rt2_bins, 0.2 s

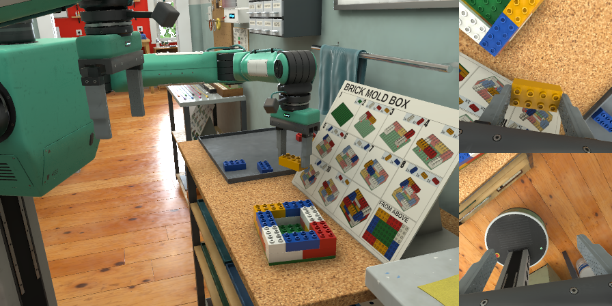R 382 -241 306, 0 0 -100, 0 -100 0, 110. L 623 112 118, -1 0 -100, -76 65 1, 62. Base. Camera 649 -786 451, -18 92 -33, 98 18 -5

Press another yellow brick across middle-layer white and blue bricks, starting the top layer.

0 128 128 128 128 128 128 0 142 99 128 128 127 98 133 128 128 128
